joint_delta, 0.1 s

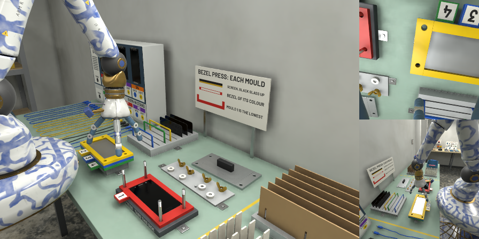R joints -6 20 5 133 -10 35 -54, 353 31 98, -12 -10 -99, 28 95 -13, 142, tips 0 -94 140, 80 46 140, -80 46 140. Torso joints 573. Base. Camera 96 -732 473, 51 78 -35, 83 -55 -2

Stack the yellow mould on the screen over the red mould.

R494483530537494451458500t500501499i500500500m500500500 B500500500
